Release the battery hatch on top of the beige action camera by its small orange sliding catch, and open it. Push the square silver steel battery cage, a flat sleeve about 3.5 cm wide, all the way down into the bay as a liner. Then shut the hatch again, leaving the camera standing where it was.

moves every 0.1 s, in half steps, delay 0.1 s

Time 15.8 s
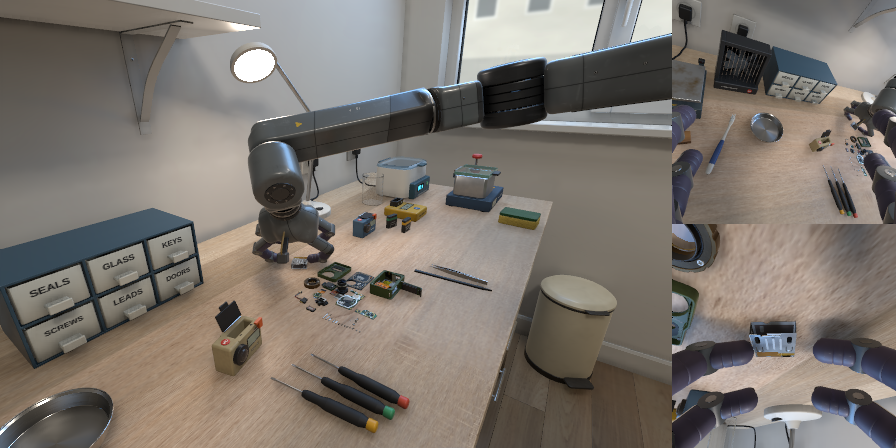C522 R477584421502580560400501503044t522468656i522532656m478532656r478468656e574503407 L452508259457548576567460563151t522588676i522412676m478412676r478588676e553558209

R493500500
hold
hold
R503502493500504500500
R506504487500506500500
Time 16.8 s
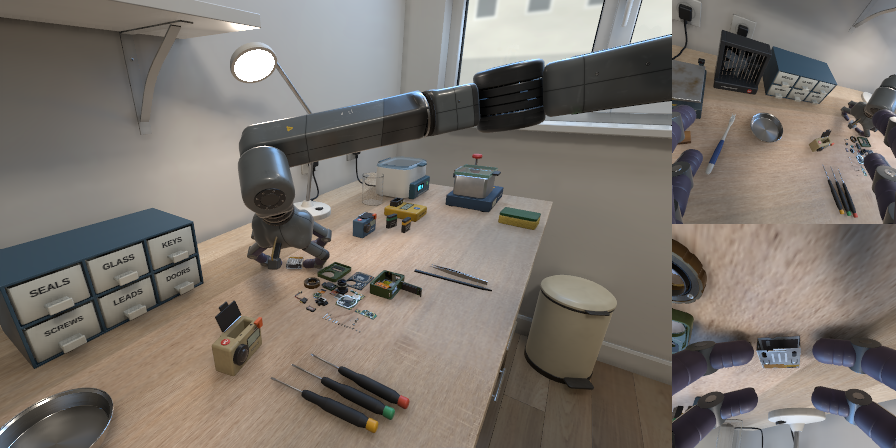C522 R477586418505580560400500508044t522468656i522532656m478532656r478468656e572504404 L452508259457548577567460563151t522588676i522412676m478412676r478588676e553558209

Rt500505500i500496500m500496500r500504500
Ri500495500m500495500r500505500
Rt500505500r500505500
Ri500495500m500495500r500505500
Rt500502500m500495500r500505500
Ri500496501r500505500
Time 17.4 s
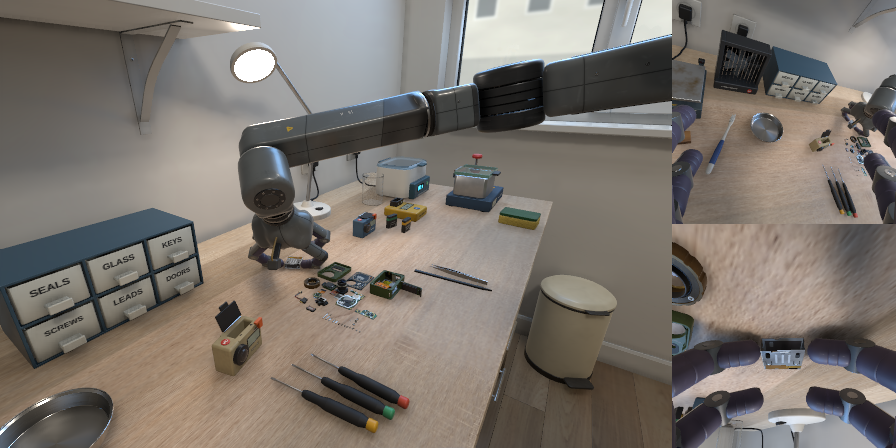C522 R476586418505580560400500508034t522474656i522527655m478527656r478473656e572504404 L452508259457548577567460563151t522588676i522412676m478412676r478588676e553558209

Rt500503500i500496501m500495500r500505500
Rt500498500i500501500m500496500r500505500
Ri500501500m500496500r500505500
Rm500496500r500505500
Rm500496500r500505500
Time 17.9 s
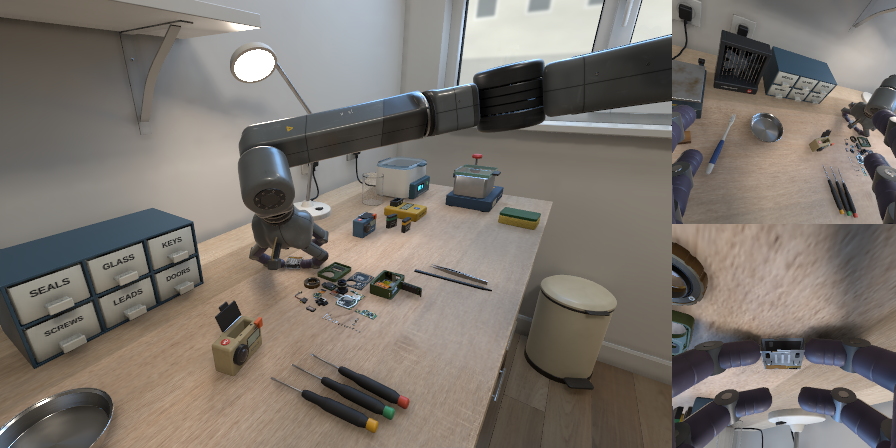C522 R476586418505580560400500508032t522473656i522525655m478520655r478481656e572504404 L452508259457548577567460563151t522588676i522412676m478412676r478588676e553558209

Rm500496500r500505500
Rm500496500r500505500
Rm500496501r500505500
Rm500496501r500505500
Rm500495500r500505500
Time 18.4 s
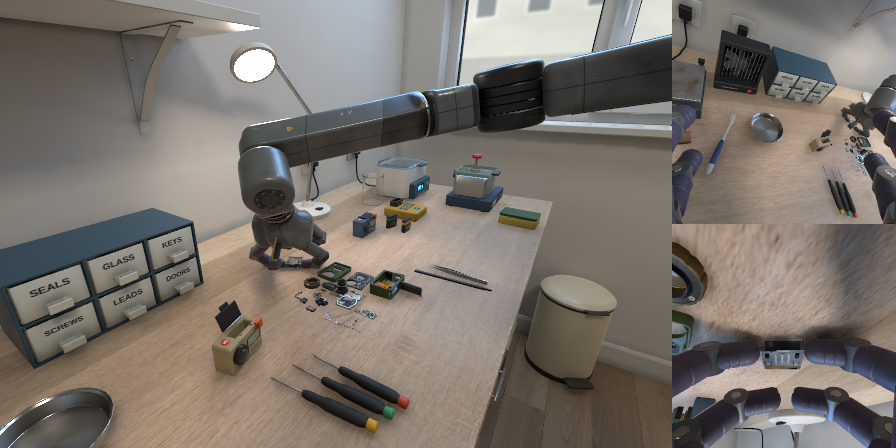C522 R477586418505580560400500508033t522473655i522525655m478514656r478489656e572504404 L452508259457548577567460563151t522588676i522412676m478412676r478588676e553558209

Rm500495500r500505500
Rm500495500
Rt500504500i500500501m500499499r500501499
Rt500507499i500496499m500496497r500504497
Rt500508499i500493498m500494496r500507496
